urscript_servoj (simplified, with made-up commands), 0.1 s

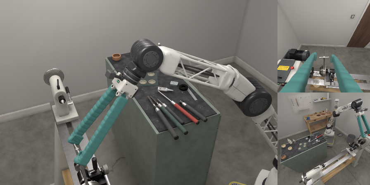R joints -35 31 34 11 74 -6, 938 697 497, 43 51 -74, 69 -72 -9, 88. Torso joints 238. Camera 487 1253 1262, 29 -74 -60, -93 -36 -1
servoj([-0.6057, 0.5465, 0.5921, 0.1850, 1.2908, -0.1122])
rq_move(137)
set_torso([0.238])

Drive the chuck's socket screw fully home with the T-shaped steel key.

servoj([-0.6053, 0.5484, 0.5872, 0.1847, 1.2937, -0.2299])
